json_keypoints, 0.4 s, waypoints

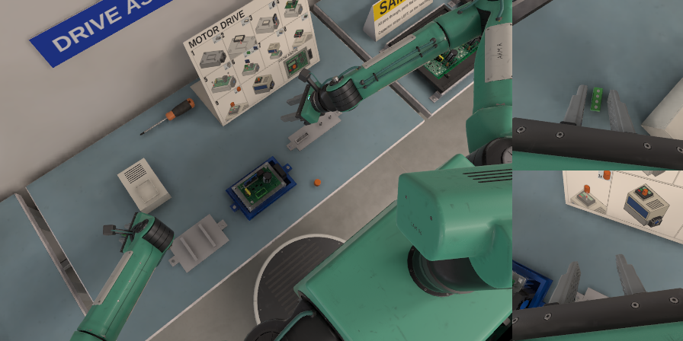R 535 -186 110, 53 35 -77, 54 -84 -1, 49. L 544 403 25, 50 38 -78, 60 -80 0, 29. Base. Camera 174 228 1064, 27 -22 -94, -62 -79 1
{"right": {"points": [470.7, -227.5, 203.0, 516.2, -156.8, 110.7, 553.0, -214.8, 110.1]}, "left": {"points": [483.9, 357.0, 118.0, 558.6, 383.2, 24.6, 529.2, 422.2, 24.7]}, "base": [0.0, 0.0, 0.000]}

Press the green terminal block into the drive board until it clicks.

{"right": {"points": [470.5, -227.5, 203.1, 516.0, -156.8, 110.9, 552.9, -214.8, 110.2]}, "left": {"points": [483.8, 357.2, 118.2, 550.0, 394.7, 24.8, 537.6, 411.1, 24.9]}, "base": [0.0, -0.3, 0.000]}
